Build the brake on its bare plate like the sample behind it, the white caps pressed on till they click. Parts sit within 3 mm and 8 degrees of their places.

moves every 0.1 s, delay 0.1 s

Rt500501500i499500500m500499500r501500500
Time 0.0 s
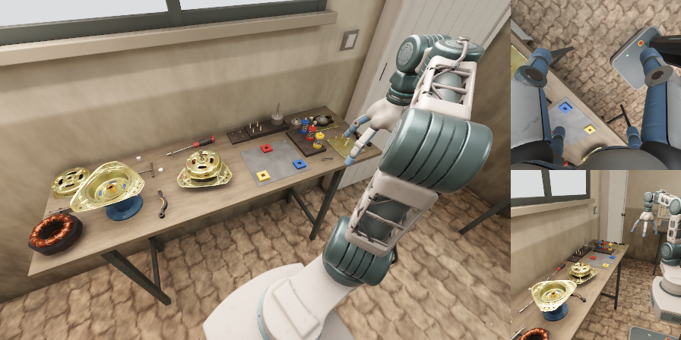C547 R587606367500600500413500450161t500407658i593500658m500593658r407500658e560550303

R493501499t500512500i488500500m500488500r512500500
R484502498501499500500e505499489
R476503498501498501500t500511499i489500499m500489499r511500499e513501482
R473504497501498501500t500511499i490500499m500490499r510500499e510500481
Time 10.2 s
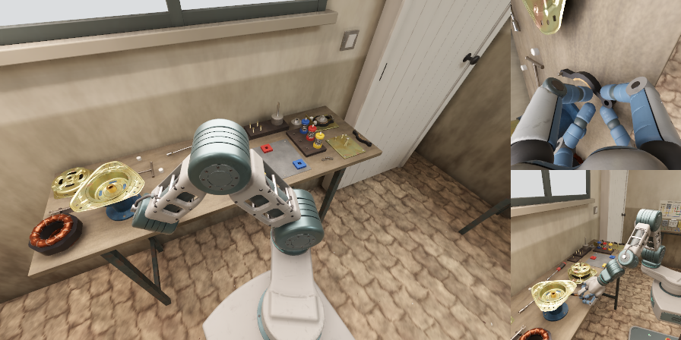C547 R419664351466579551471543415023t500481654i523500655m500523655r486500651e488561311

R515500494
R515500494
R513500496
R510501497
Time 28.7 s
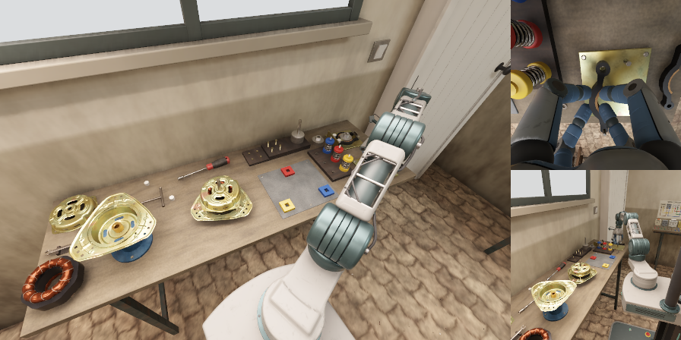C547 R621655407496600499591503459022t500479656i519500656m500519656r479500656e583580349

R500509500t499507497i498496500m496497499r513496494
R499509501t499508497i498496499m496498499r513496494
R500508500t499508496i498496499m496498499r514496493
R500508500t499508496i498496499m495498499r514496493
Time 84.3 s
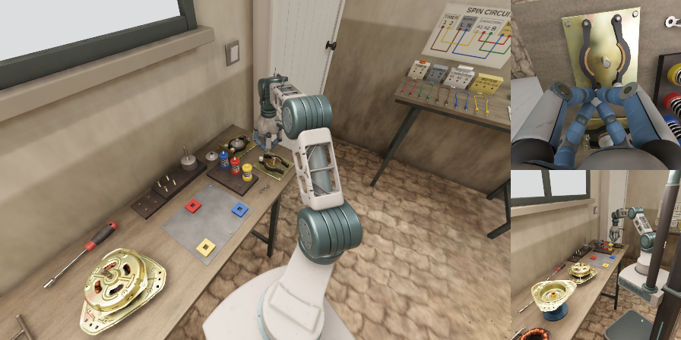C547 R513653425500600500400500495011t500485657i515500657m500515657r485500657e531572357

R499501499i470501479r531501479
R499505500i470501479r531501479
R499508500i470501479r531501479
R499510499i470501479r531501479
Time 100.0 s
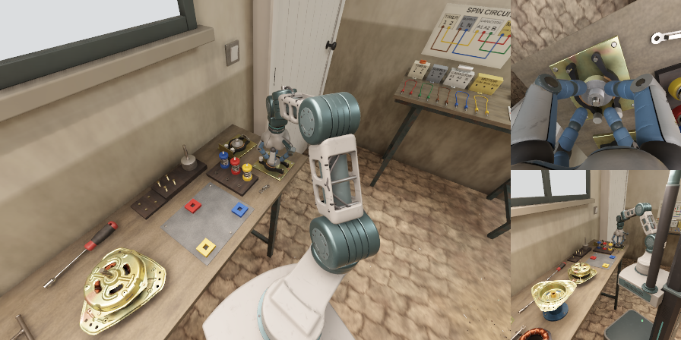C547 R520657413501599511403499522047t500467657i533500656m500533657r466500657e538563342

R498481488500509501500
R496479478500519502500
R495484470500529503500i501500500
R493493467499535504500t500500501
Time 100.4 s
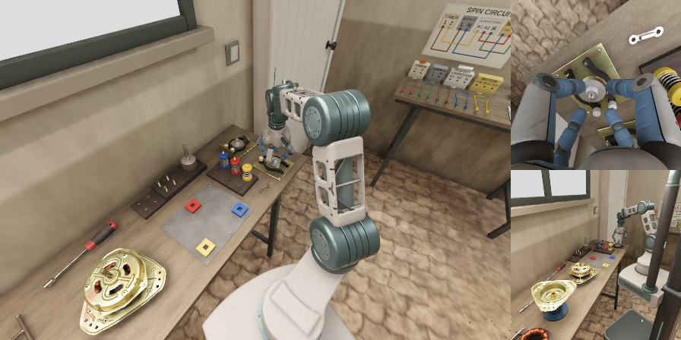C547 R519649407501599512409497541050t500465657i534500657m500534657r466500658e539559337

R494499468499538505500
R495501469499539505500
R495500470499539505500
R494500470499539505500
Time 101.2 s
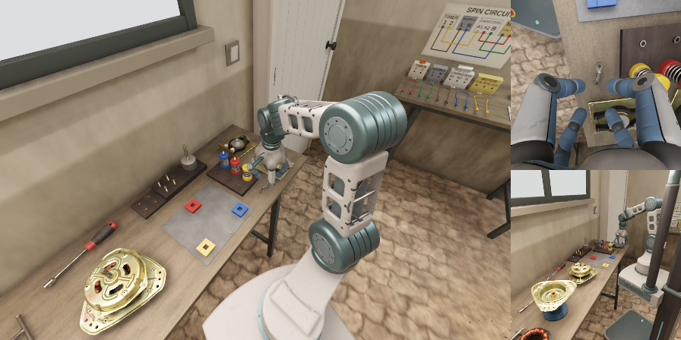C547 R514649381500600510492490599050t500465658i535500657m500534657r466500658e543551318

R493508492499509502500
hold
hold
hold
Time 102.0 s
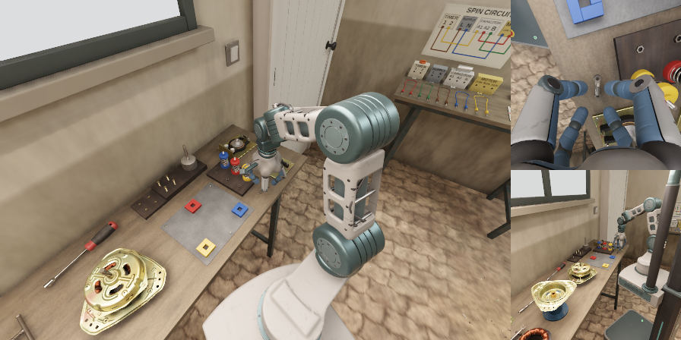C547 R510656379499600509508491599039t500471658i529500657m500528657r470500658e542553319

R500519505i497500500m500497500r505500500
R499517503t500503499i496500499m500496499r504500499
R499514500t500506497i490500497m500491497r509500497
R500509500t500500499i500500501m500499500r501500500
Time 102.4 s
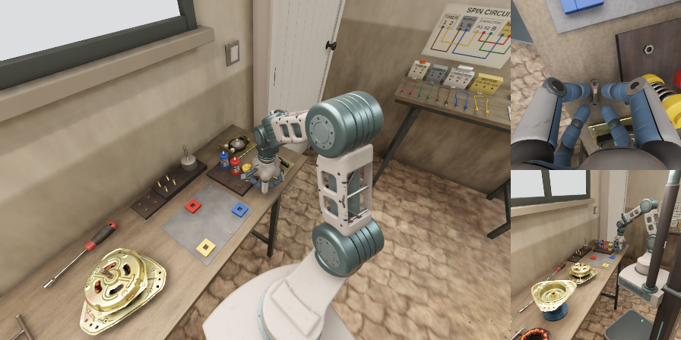C547 R510664381499600509506492599030t500476657i523500657m500525657r475500657e539555325

R500504500t500498501i503500501
hold
Rm500502501
hold
Rt500504500i495500500m500496500r504500500
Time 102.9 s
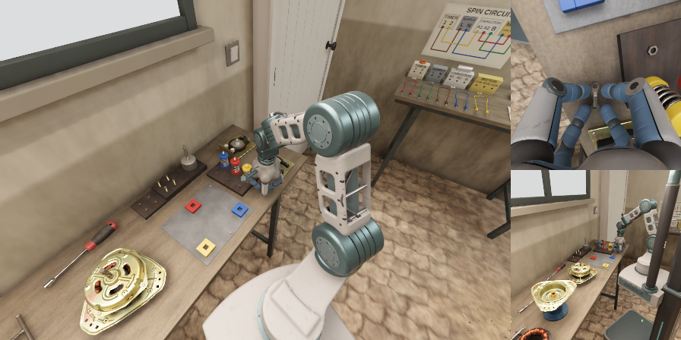C547 R510666381499600509506491599029t500476657i524500657m500524657r476500657e538556326

Ri495500500
Rt500504500i495500500m500495500r505500500
Rt500504500i495500500m500496500r504500500
Rt500504500i495500500m500496500r504500500
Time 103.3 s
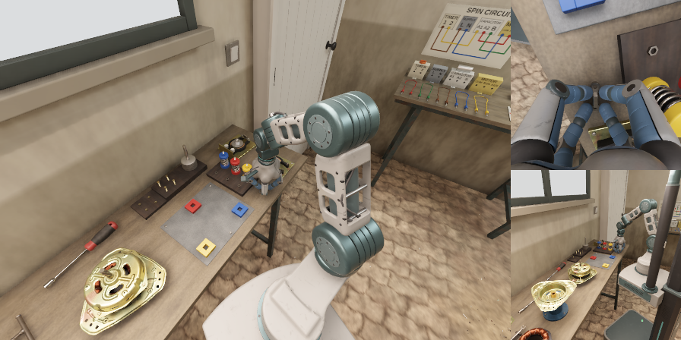C547 R510666381499600509506491599020t500481657i520500657m500520657r480500657e538556326

Rt500504500i495500500m500496500r505500500
Rt500504500i495500500m500496500r505500500
Rt500499500i500500499m500495500r505500500
Rt500502499i495500498m500496498r504500498
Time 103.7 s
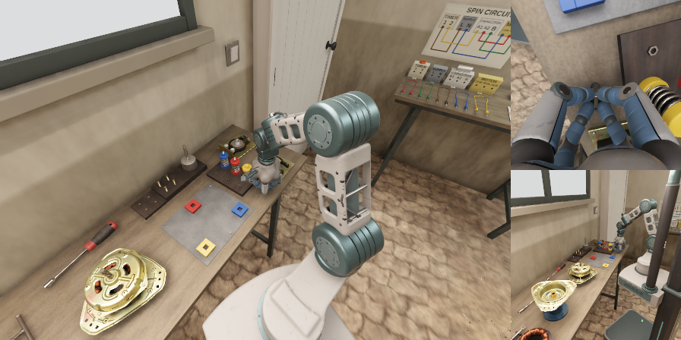C547 R510666381499600509506491599013t500484658i516500658m500516658r484500658e538556326

Rt500507496i488500493m500490494r510500494
Rt500512494i482500490m500484490r516500490
Ri483500490m500484490r516500490
Rm500485491
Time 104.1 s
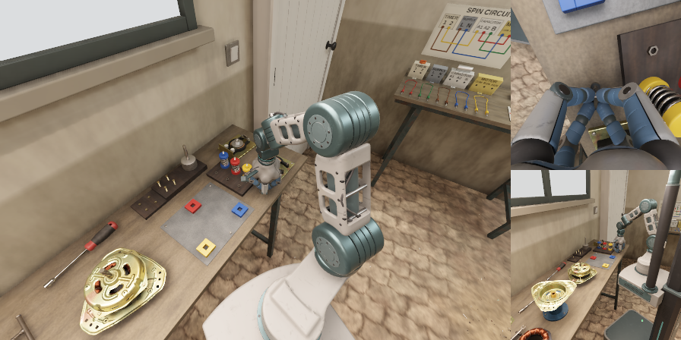C547 R510666381499600509506491599009t500486656i514500656m500514656r486500657e538556326

R500496500m500485492
R500492500
R500488499r515500492
R500486499
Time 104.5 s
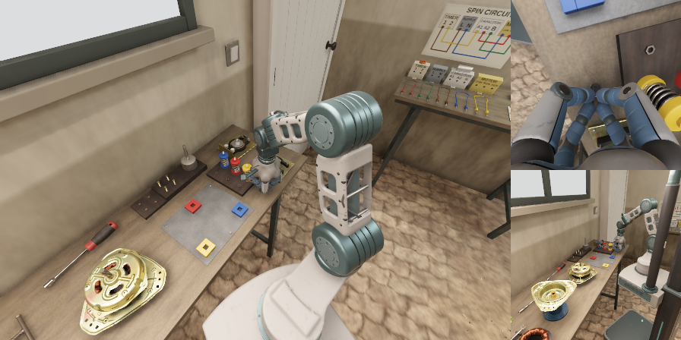C547 R510664381499600509506491599009t500486656i513500656m500514656r486500656e538555325

R500490500
R500496500
hold
hold
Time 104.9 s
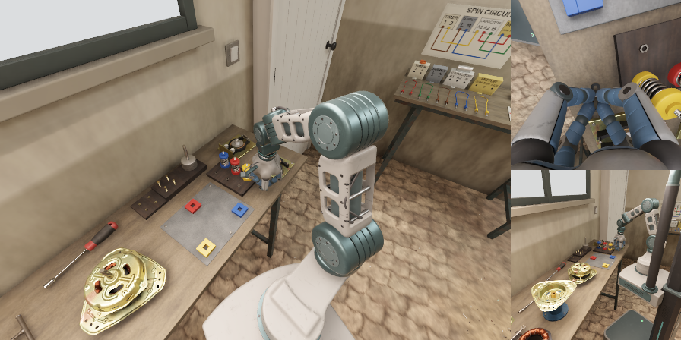C547 R510660380499600509506491599009t500486656i513500656m500514656r486500656e540554323

R500489497
R501478496
R502469503500499500500
R505466516499497499500
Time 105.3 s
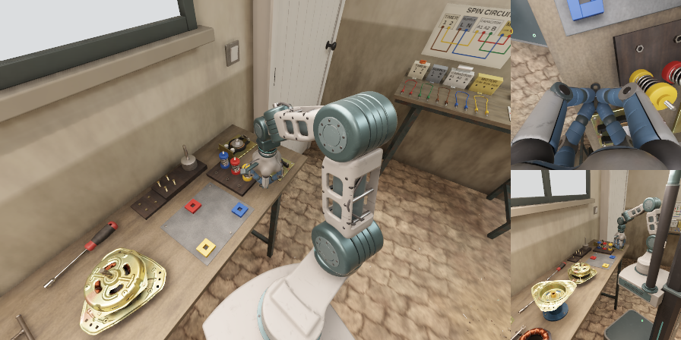C547 R510656379499600509506491599009t500486656i513500656m500514656r486500656e541553320

R512474534499494499500
R520486547499491500500
R530499550498490500500i484499492r515499492
R538507545499490500500
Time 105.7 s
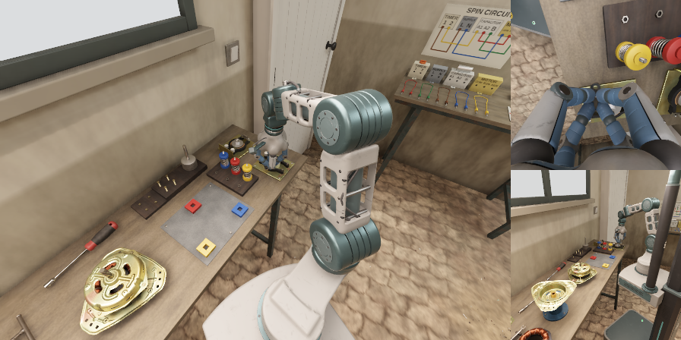C547 R515645392499600508497492600009t500486656i513500656m500514656r486500656e542554325

R540510536500491500500
R538511528500493500500
R529512520500496500500i484499491r516499491e511513517
R519511513e508511511
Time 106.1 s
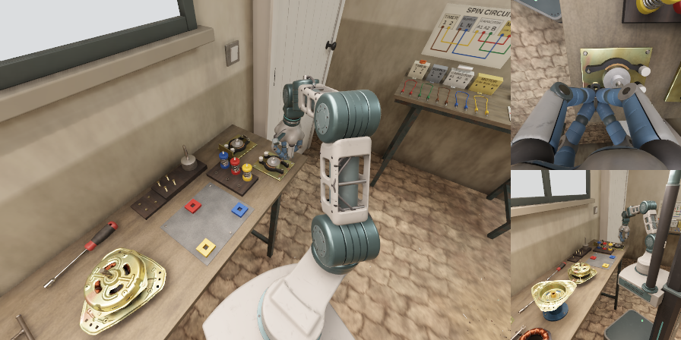C547 R532649410497600505483495598009t500486656i513500657m500514656r486500656e545559338

R509506506501499499500i484499491r515499491
R502502502i484499491r515499491
R500500500i484499491r515499491
Ri484499491r515499491
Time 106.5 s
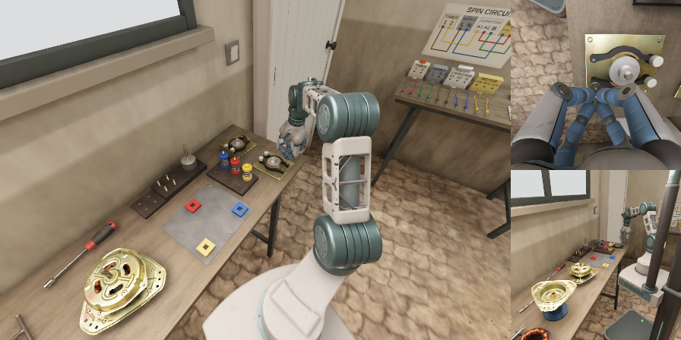C547 R536651412498600505482494598009t500486656i513500657m500514656r486500656e547562341

R499500499i484499491r515499492
R495502494502500499500i484499491r515499492
R492504489504499497500i484499491r515499492
R490505484506499495500i484498491r515498491
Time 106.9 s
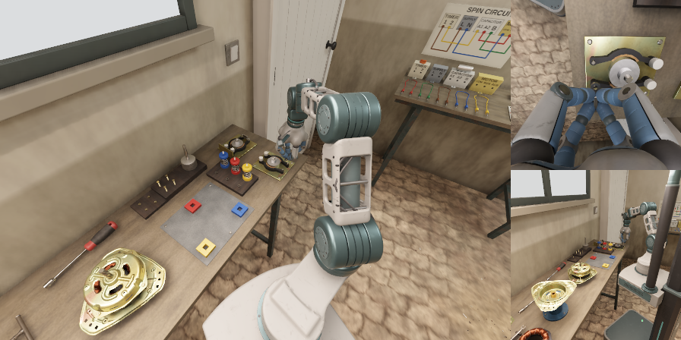C547 R535652410499600507482493598009t500486656i513500657m500514656r486500656e546561340

R489507483506499495500i484498491r515498491
R491509486505499496500i484498491r515498491
R494509491503499497500i484498491r515498492
R498507496502500499500t500511494i484498491r515498492
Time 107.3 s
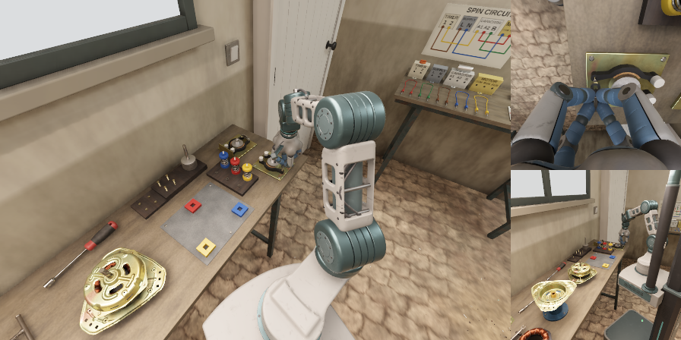C547 R531655405505599516479486597009t500486656i513500657m500514656r486500656e544558333

R499505499i484498491r515498492
R500504500i484498491r515498492
R500504500499500500500i484498491r515498492
Ri484498491r515498492
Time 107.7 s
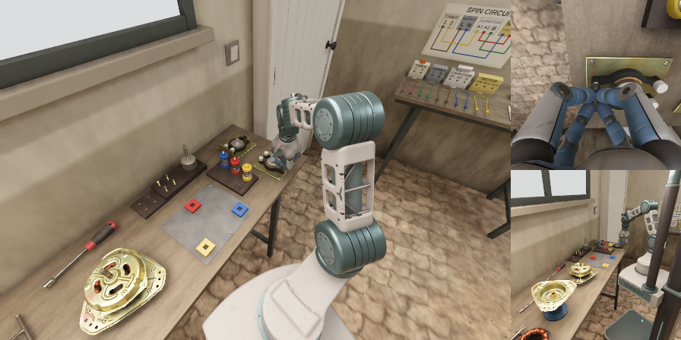C547 R531657404506598517479485597009t500486656i513500657m500514656r486500656e543558332

R501501502i484498491r515498492
R502500503i484498491r515498492
R502500503i484498491r515498492
R502500502497500502500i484498491r515498492
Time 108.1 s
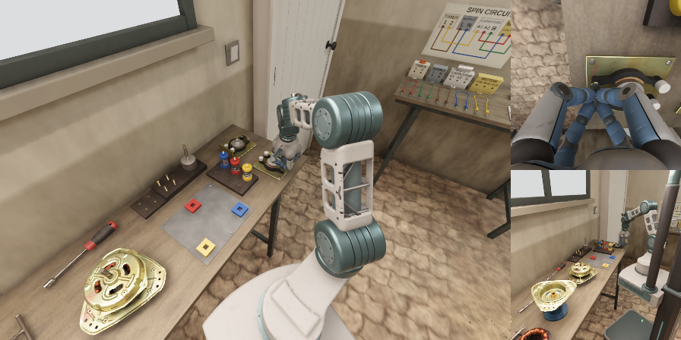C547 R531658405506599516479486597009t500486656i513500657m500514656r486500656e543558333

R502500502493500505500i484498491r515498492
R502502503491500506500i484498491r515498492
R501503502492500506500i484498491r515498492
R500503500495500504500i484498491r515498492
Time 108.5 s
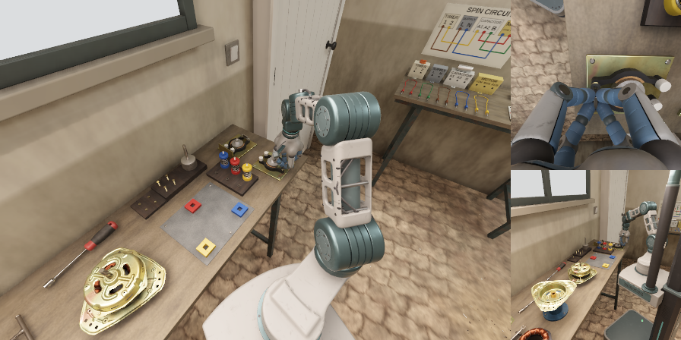C547 R532658406499600506480494598009t500486656i513500657m500514656r486500656e545560337

R499503499i484498491r515498492
R499504499i484498491r515498492
Ri484498491r515498492
R500501500i484498491r515498492
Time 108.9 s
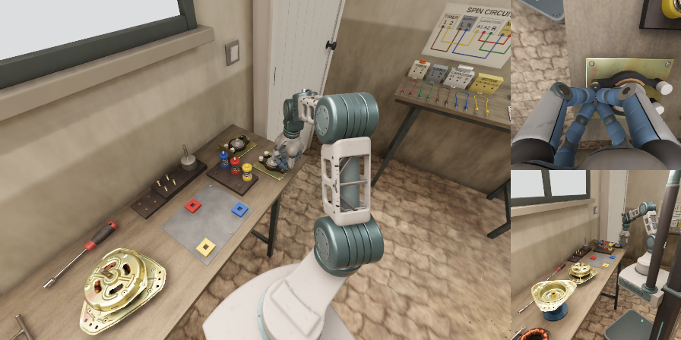C547 R532660405497600503480496598009t500486656i513500657m500514656r486500656e546562340

Ri484498491r515498492
Ri484497491r515497492
R500500500i484497491r515497492
Rt500508496i488498493m500489494r512498494
R500501500t500503499i496499498m500496498r504499498
Rt500499500i501500500m500501500r499500500
Rt500497500i503500500m500503500r497500500
Rt500495500i505500500m500505500r495500500
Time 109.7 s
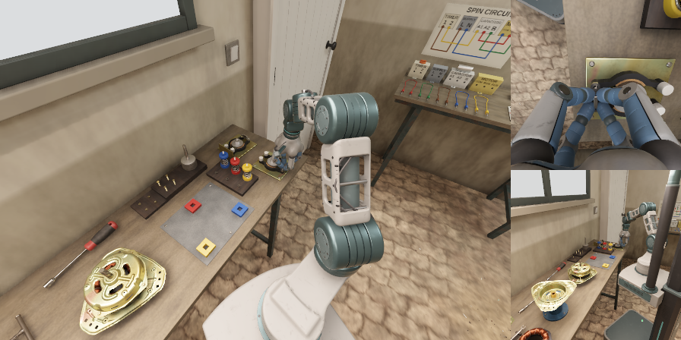C547 R532660405497600503480496598011t500485657i515500657m500515656r485500657e545562340

R500497500t500485500i519500500m500518500r482500500
R500493500t500482500i520500500m500520500r480500500
R500489500t500487500i514500500m500514500r487500500
R499487500i505500500m500505501
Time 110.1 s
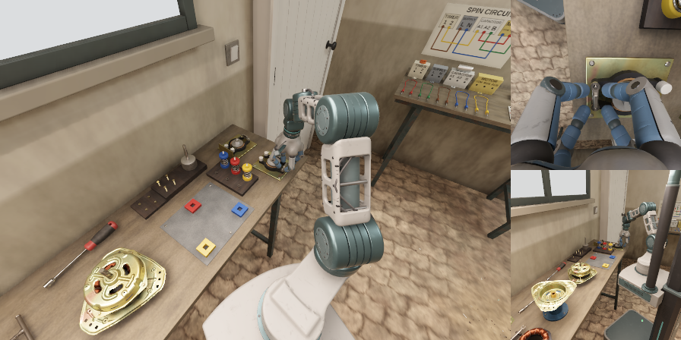C547 R532659405497600503480496598040t500471657i530500657m500529657r470500657e546561340

R495481503t500499501r499500501
R490474507499500499500
R485469512
R481468514498500499500
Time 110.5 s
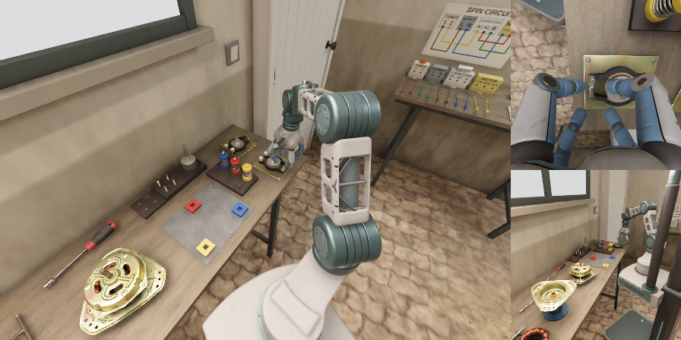C547 R530652406497600503480496598051t500465657i535500657m500535658r465500657e544560339

R480470515498500498500
R480473514
R484479512499500499500
R489485508499500499500
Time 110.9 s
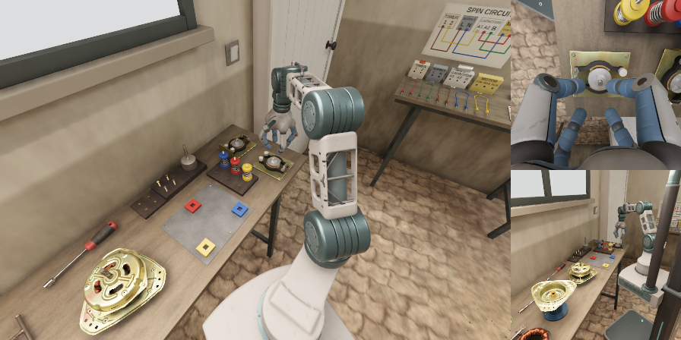C547 R521638413499600501480499598050t500465658i535500657m500534658r465500658e538560343

R494493505
hold
hold
hold
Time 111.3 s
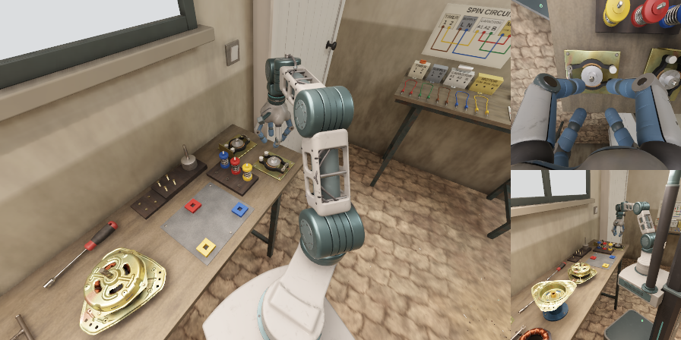C547 R518634415500600500480500598050t500465658i535500657m500534658r465500658e535561345

Rt500494500i506500500m500506500r495500500
Rt500483500i517500500m500518500r483500500
Rt500472500i528500500m500528500r472500500
Rt500472500i529500500m500529500r471500500
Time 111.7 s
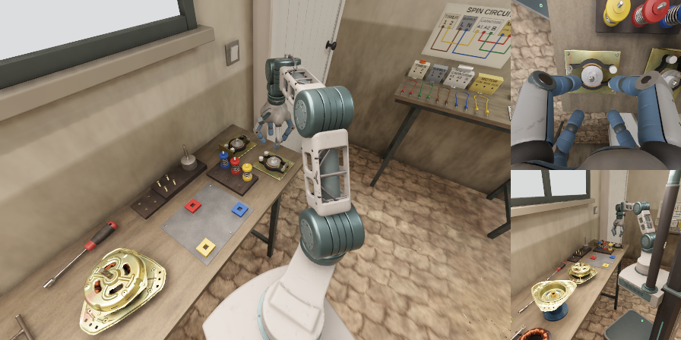C547 R518634415500600500480500598072t500454658i545500658m500545658r455500658e535561345

Rr480500499
Rt500492499m500510499
hold
hold
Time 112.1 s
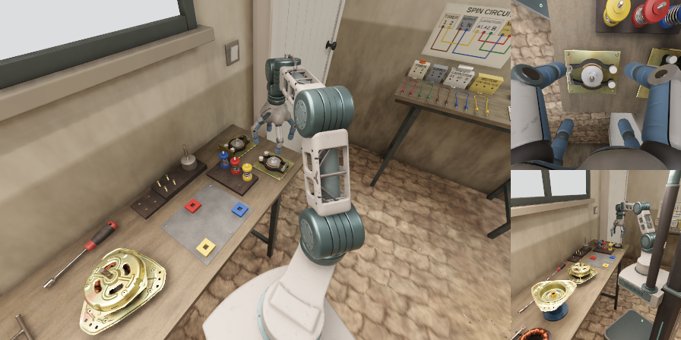C547 R518634415500600500480500598119t500431658i569500658m500569658r431500657e535561345

hold
hold
hold
hold
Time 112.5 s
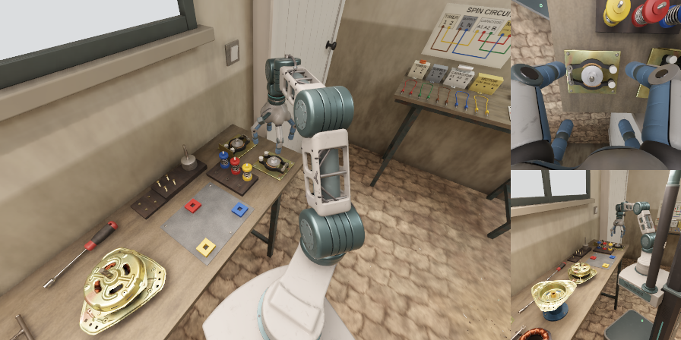C547 R518634415500600500480500598120t500430657i569500658m500569657r430500657e535561345

hold
hold
hold
hold
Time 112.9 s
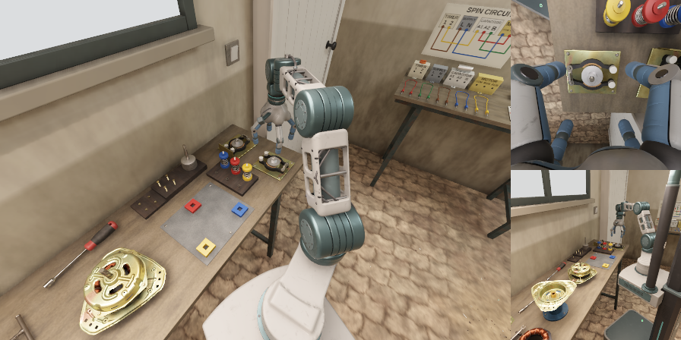C547 R518634415500600500480500598120t500430657i569500658m500569657r430500657e535561345

done
